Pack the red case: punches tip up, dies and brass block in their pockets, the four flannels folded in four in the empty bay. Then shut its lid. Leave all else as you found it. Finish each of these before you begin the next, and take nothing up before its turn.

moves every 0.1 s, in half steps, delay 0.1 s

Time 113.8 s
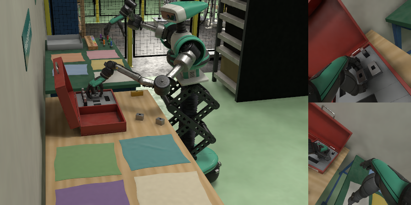C524 R439645828500600500402500480096t515488623i521606624m504606625r487607622l472604602e466639908 L413723761500600500596500529048t515484624i524422626m506422626r490459558l478460553e514694736

Lr500500505l501500503
Lr500501503l500500503
Lr500500502l500500502
Lr500500502
hold
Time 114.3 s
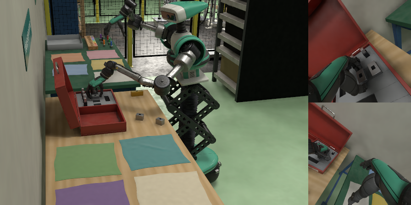C524 R439645828500600500402500480096t515488623i521606624m504606625r487607622l472604602e466639908 L413723761500600500596500529048t515485624i524422626m506422626r490460565l478460558e514694736

L500484500
L502464500r500500501l501501501
L514444491498502500500
L529436480498506498500
L530448478
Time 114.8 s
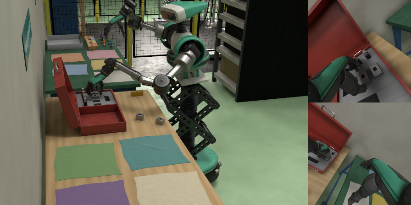C524 R439645828500600500402500480096t515488623i521606624m504606625r487607622l472604602e466639908 L413719761500600500596500529048t515485624i524422626m506422626r490460566l479461559e513692736

hold
L505496497500502500500
hold
hold
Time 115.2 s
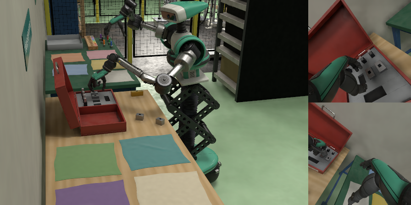C524 R439645828500600500402500480096t515488623i521606624m504606625r487607622l472604602e466639908 L418711758500600500596500527048t515485624i524422626m506422626r490460566l479461560e515690732

L536500477500506500500t500503500i500497500m500496500
L570502452500514500500t500506500i500494500m500493500
L592502437500518500500
L592502437500520500500
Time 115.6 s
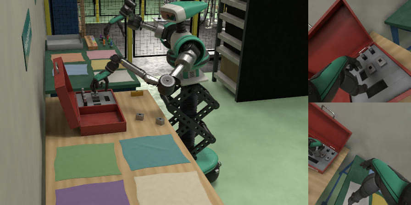C524 R438645828500600500402500480096t515488623i521606624m504606625r487607622l472604602e465639908 L424711754500600499598500522053t515487624i524419626m506419626r490460566l479461560e523690727

L592504439500520498500
L590504438502520498500e615436446
L590504438502520498500
L592504437500520500500
